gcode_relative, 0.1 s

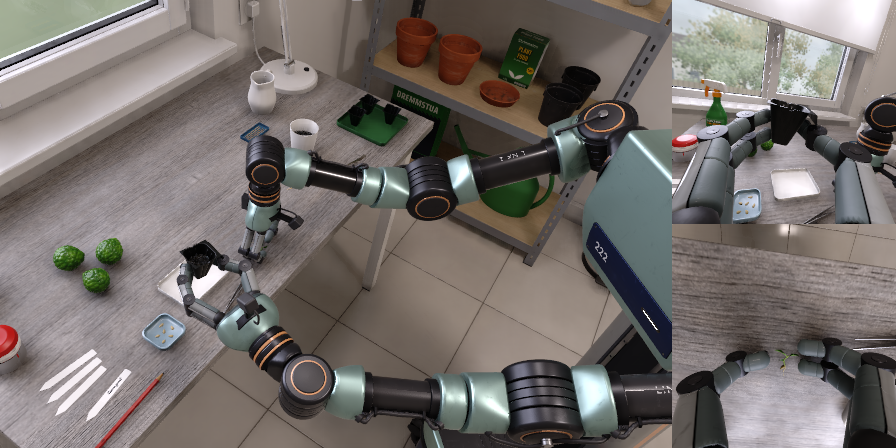R 655 -347 -1, 0 0 -100, 58 82 0, 27, tips 0 -23 129, 12 21 130, -12 21 130. L 778 -132 215, 53 -84 12, -85 -52 11, 25, tips 0 22 146, 12 -21 147, -12 -20 146. Camera 769 394 860, -23 -66 -71, -97 22 12

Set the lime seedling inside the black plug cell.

T1 G91 G1 X0.0 Y0.0 Z0.0 A0.0 B0.0 C0.0 S20.0
T1 M100 (index) 0.0 -1.8 -0.1
T1 M100 (middle) 0.0 -1.8 0.0
T2 G91 G1 X0.0 Y0.0 Z0.0 A0.0 B0.0 C0.0 S10.4
